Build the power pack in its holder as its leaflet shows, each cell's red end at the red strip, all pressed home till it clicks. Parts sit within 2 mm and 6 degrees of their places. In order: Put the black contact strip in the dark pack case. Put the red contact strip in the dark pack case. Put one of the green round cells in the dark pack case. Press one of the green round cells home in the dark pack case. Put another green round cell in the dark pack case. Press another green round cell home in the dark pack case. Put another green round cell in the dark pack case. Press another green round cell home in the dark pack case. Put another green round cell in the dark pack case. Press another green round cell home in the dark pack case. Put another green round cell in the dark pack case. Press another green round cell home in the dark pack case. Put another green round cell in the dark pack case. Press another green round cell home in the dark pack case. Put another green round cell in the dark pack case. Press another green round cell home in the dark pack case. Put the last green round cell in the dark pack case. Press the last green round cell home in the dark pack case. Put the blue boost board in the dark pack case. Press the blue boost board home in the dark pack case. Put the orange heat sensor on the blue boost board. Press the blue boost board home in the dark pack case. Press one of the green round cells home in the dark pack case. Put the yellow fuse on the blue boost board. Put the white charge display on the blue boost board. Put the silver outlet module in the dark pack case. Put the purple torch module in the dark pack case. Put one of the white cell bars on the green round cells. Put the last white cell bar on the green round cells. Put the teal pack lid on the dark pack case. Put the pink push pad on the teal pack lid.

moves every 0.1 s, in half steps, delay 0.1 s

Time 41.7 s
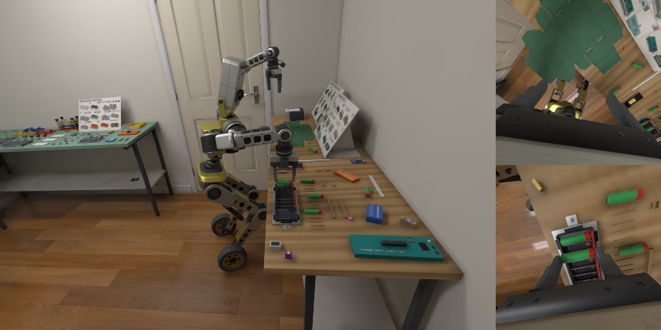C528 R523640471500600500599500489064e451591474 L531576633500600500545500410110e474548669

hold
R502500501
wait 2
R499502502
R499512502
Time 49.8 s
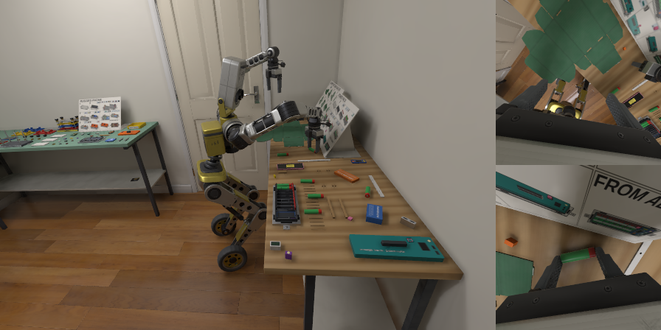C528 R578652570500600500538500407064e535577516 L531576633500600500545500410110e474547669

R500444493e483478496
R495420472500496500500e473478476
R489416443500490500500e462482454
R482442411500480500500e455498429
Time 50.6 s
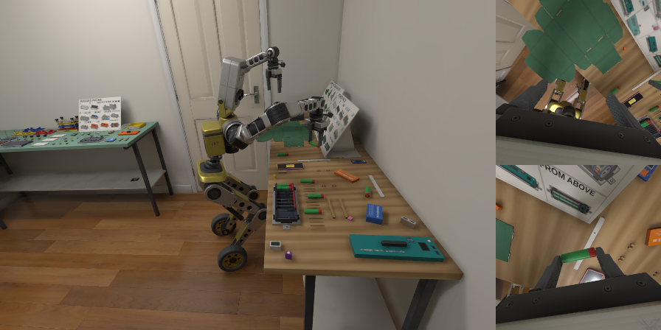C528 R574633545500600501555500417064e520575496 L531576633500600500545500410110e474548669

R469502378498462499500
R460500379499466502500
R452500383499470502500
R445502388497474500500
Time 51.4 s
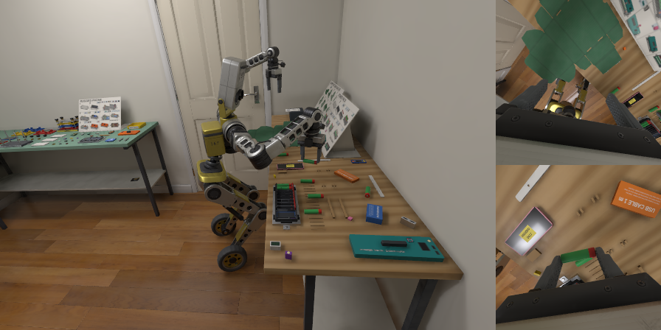C528 R557633499500600501585500447064e498609470 L531576633500600500545500410110e474548669

R493500493498496499500e491498496
R492498490500494500500e489496495
R491496489e488498496
R490500490500496500500e482490495
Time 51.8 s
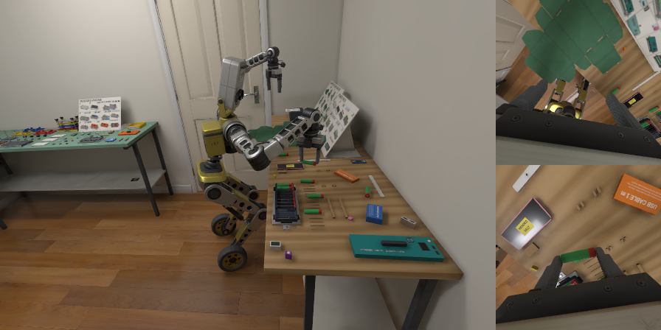C528 R555633497500600500586500450064e496609470 L531576633500600500545500410110e474548669

R490502490e485496494
R491498489500496500500e487500494
R492500490500496500500
R492500490
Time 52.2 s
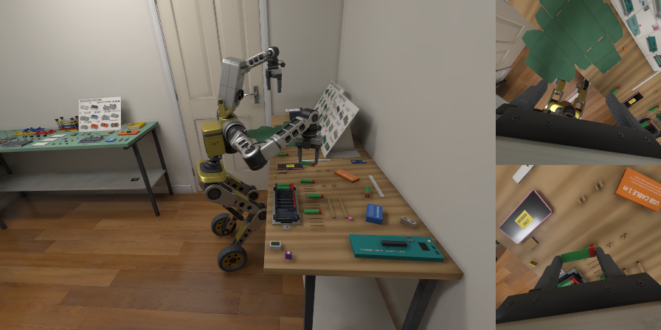C528 R553633495500600500588500452064e493608469 L531576633500600500544500410110e474548669

R490500490500498500500
R490500490500496500500
R491500491500496500500
R492500490500496500500
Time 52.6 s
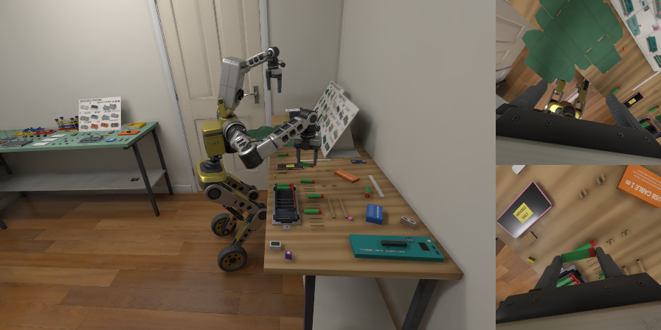C528 R551633493500600500589500454064e489606468 L531576633500600500545500410110e474548669

R492498490500496500500
R492498490500496500500
R491500491500496500500
R483500483500494500500
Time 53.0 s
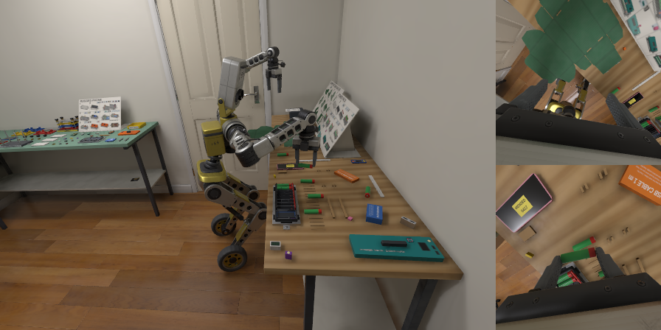C528 R549633491500600500590500457064e486604468 L531576633500600500545500410110e474548669

R453500455500480500500e423450505
R423498429500468500500e386438513
R407496417500466500500
R410502420500468500500
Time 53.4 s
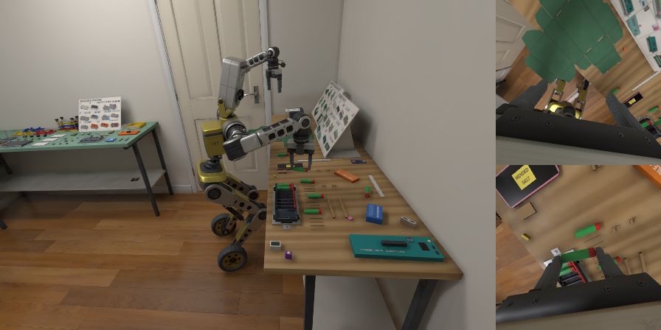C528 R540633482500600500595500470064e471595469 L531576633500600500545500410110e474548669

R425518433500476500500
R442530450500484500500
R468532473499492502500
R488528489
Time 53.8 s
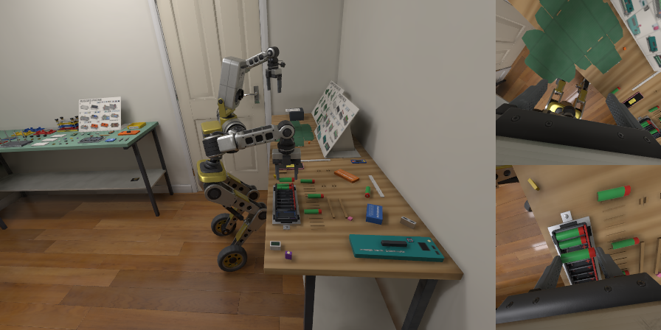C528 R524637467501600500599499488064e452593473 L531576633500600500545500410110e474548669

R500518497
R500508500
hold
R500500500
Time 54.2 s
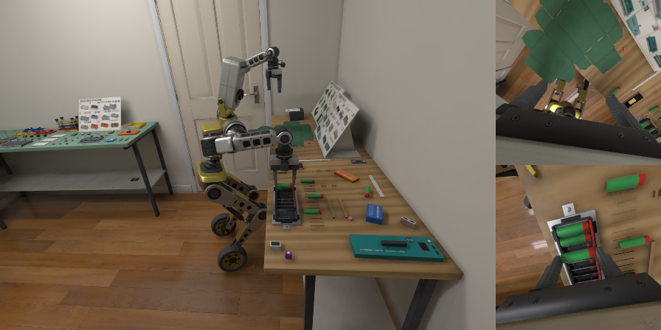C528 R522641466500600500599500489064e451594473 L531576633500600500545500410110e474548669

hold
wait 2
R500512500
R500526500
R500530500
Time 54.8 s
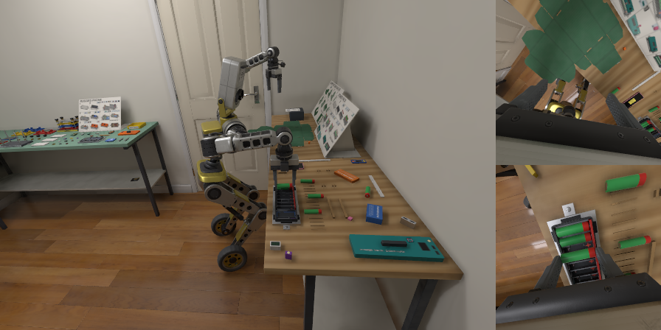C528 R522642466500600500599500488064e451594473 L531576633500600500545500410110e474548669

R500524500500500500510
R500514500500500500509
hold
hold
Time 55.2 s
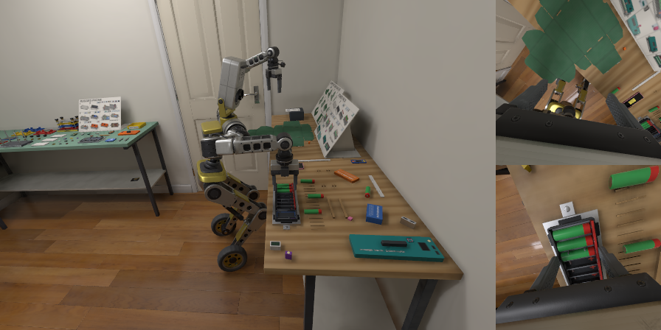C528 R522647465500600500599500488073e451595473 L531576633500600500545500410110e474548669

hold
R494496501
R487494501
R480496503
R478500504
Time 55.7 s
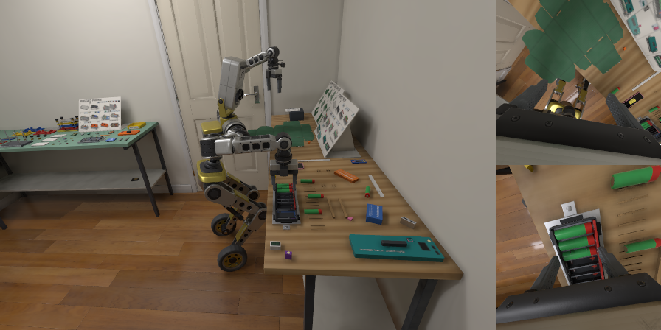C528 R521646466500600500599500488073e449594474 L531576633500600500545500410110e474548669

R486504502
R496508499
R500514500
R500516500
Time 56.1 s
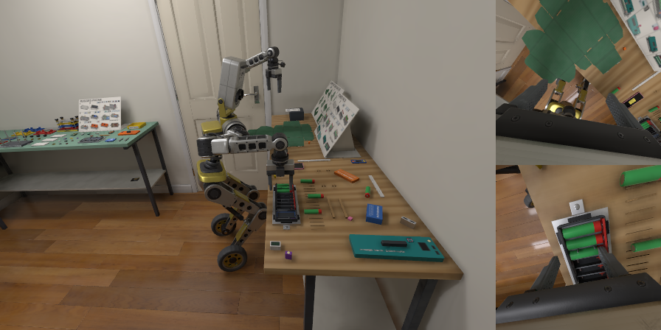C528 R518647466500600500599500489073e446594475 L531576633500600500545500410110e474548669

hold
hold
R500506500e505506496
R500496500e508504496
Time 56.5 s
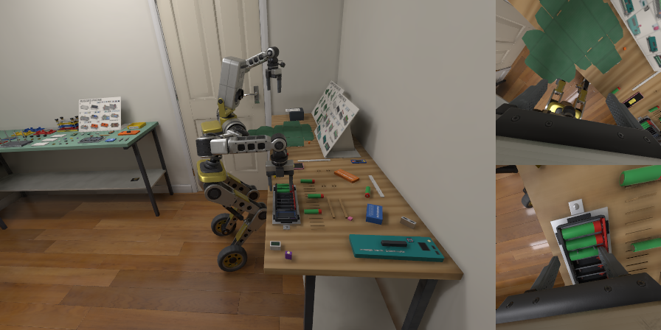C528 R518648466502600499599498488072e446595475 L530576633500600500545500410110e474547669

R500474503e510498497
R506454512500500503507
R523448543
R544456577500498500500
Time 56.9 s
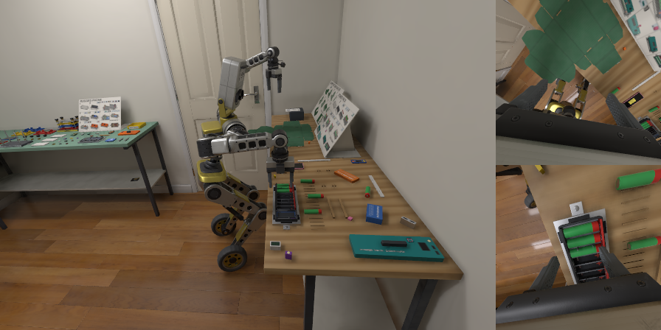C528 R518642467500600500599500488080e447595475 L531576633500600500545500410110e474548669

R555474600
R559492607
R559502610502498501500
R555502612
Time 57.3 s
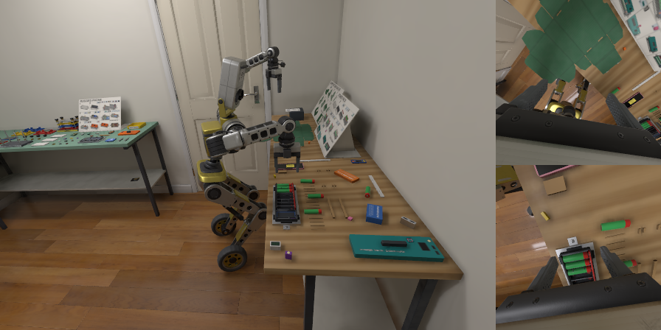C528 R529636487500600499599500489080e460593471 L531576633500600500545500410110e474548669

R546502608
R537502604501498498500
R524502580
R509500546
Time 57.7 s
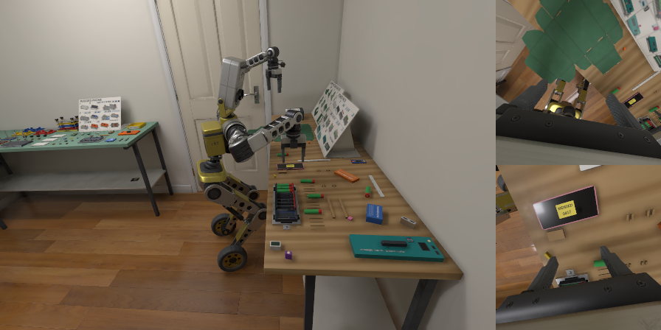C528 R539636510500600499600500491080e484600468 L531576633500600500545500410110e474548669

R501500523
R502500518
R503500517
R503500517
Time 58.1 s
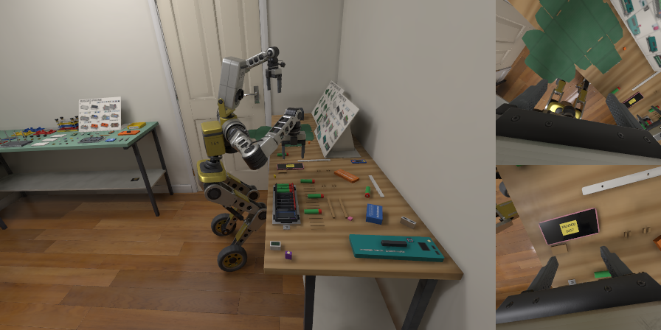C528 R540636518500600500600500491080e494609469 L531576633500600500545500410110e474548669

R500500517
R500502517e520514507
R500500517e515498506 Le499496504
R502500518e515494506 Le500500503
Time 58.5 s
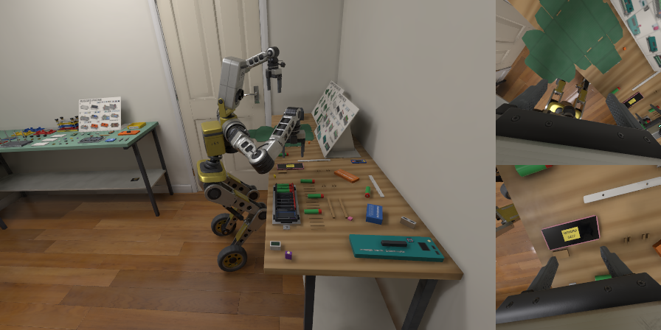C528 R540636521500600500600500491080e500614471 L531576633500600500544500410110e474547669

R502498518e517500507
R502500518e517500507 Le500502500
R500500517e517502507
R500498517e519502508
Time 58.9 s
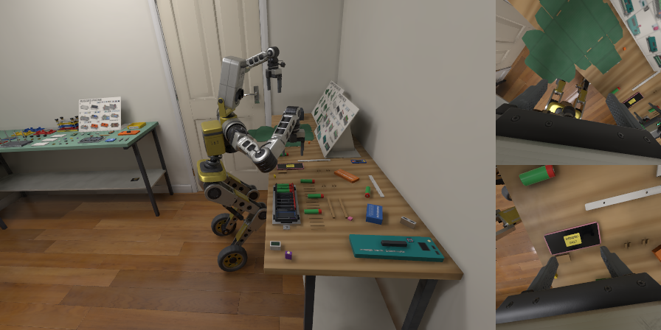C528 R541636525500600500600500491080e503613472 L531576633500600500545500410110e474547670

R497500539e533500516 Le500500500
R490502581500498500500e570498537 Le500502500
R481500614e596494558 Le500504500
R474500624500498500500e595474569
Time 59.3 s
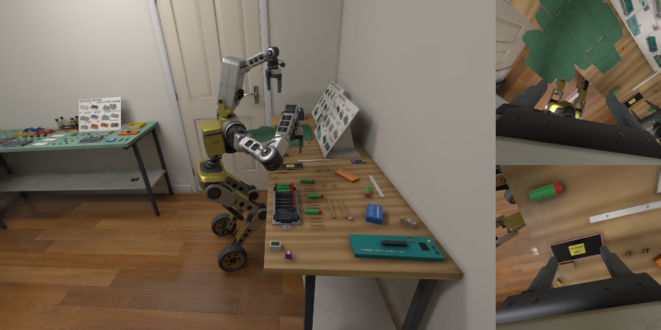C528 R540636535500600500600500492080e512614477 L531576633500600500545500410110e474547669

R471504614e578458567
R474518596e558460560
R482528571e541482546
R492530536
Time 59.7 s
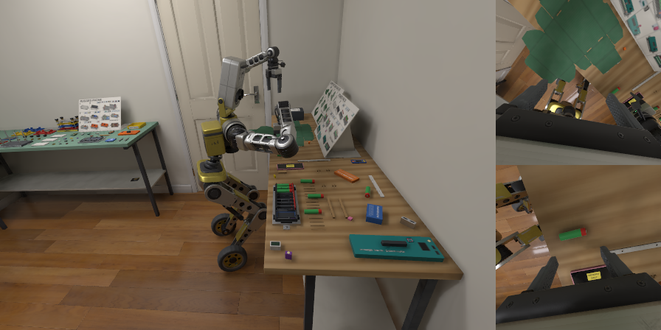C528 R534638559500600499600500492080e530606491 L531576633500600500545500410110e474548669

R496526512
R500516503
R502508501
hold
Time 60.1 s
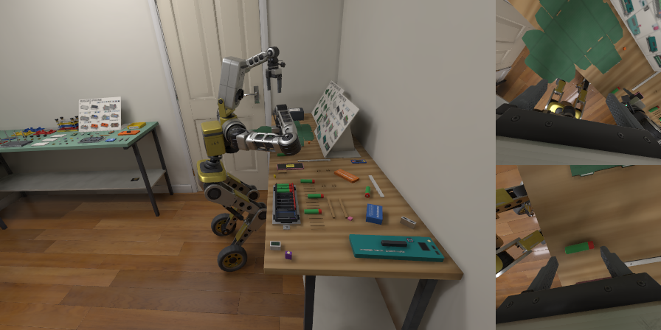C528 R533643564500600500600500492080e533607495 L531576633500600500545500410110e474548669

hold
R500500500500498500500
hold
hold
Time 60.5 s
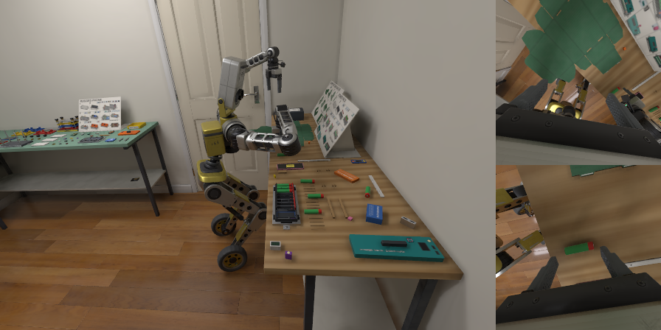C528 R533643564500600500600500493080e533608494 L531576633500600500545500410110e474548669

R501518498
R502536497
R502538497
R502528501
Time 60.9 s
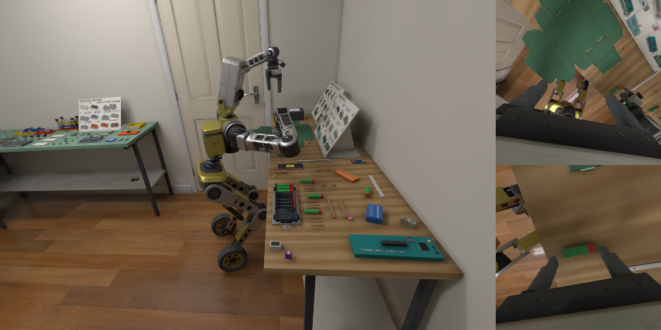C528 R533648563500600500600500493080e532609494 L531576633500600500545500410110e474548669

R500516500
R500508500
hold
hold
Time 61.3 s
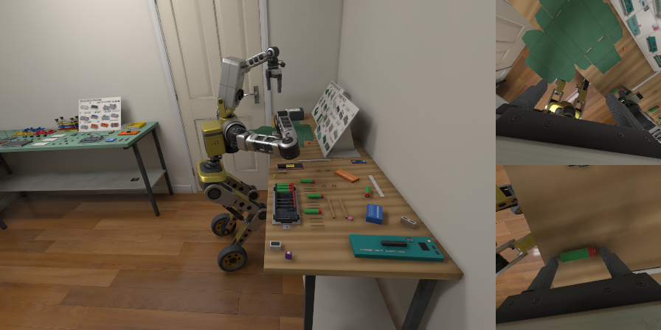C528 R533652563500600500600500493080e532611493 L531576633500600500545500410110e474548669

R500500500500500500460
R500500500500500500460
R500500500500500500460
R500500500500500500490
R500500500500500500490
R500500500500500500490
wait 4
R500496500 L500496500
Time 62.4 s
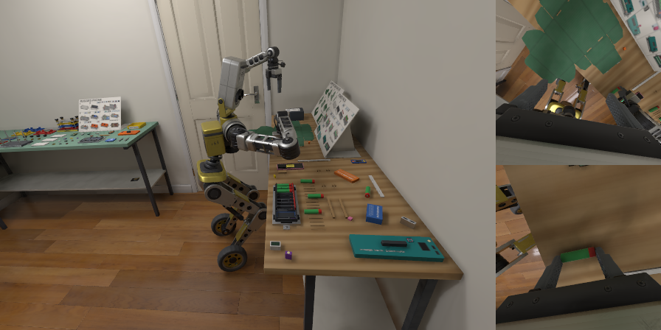C528 R533652563500600500600500493064e532611493 L531576633500600500545500410110e474548669

R500484500e498482499 L500484500e500484497
R500468500e498464499 L500468500e498466499
R500454500e500454500 L500454500e500456497
R500448500e500454500 L500450500e502456497
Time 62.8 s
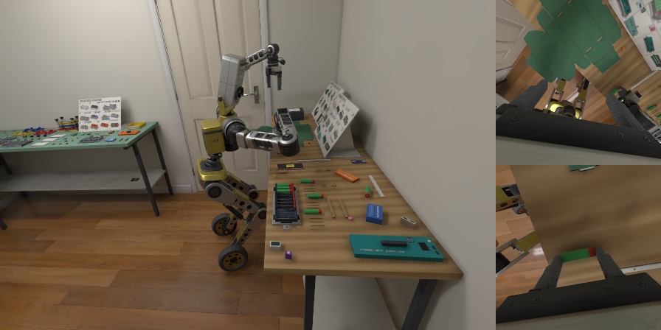C528 R533647563500600500600500493064e532608493 L531571633500600500545500410110e474544669

R500450500e502454501 L500450500e502458497
R500456500e500458500 L500458500e501458498
R500460500e500460500 L500460500e500458500
R500462500e500460500 L500462500e499458502
